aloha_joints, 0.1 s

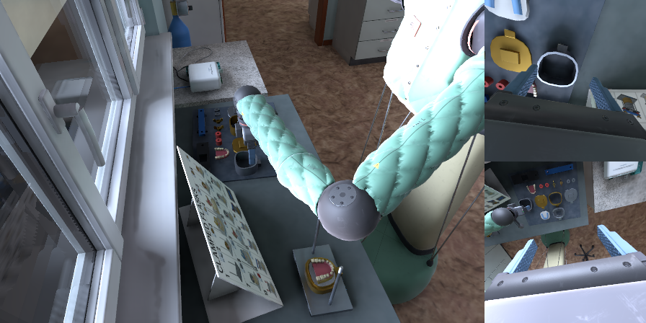R joints 100 60 -68 114 108 -115 59, 633 -335 609, 0 0 -100, 0 -100 0, 110. L joints 69 28 -90 108 69 -87 78, 655 -26 99, -1 0 -100, 5 100 0, 96. Torso joints 765. Camera 792 831 882, -9 -72 -69, -99 17 -4
[1.198, 0.485, -1.562, 1.886, 1.202, -1.514, 1.362, 0.87, 1.741, 1.055, -1.182, 1.996, 1.886, -2.012, 1.029, 1.00, 0.765]

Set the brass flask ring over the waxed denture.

[1.202, 0.380, -1.566, 1.832, 1.195, -1.532, 1.401, 0.87, 1.743, 1.054, -1.181, 1.996, 1.888, -2.013, 1.030, 1.00, 0.764]
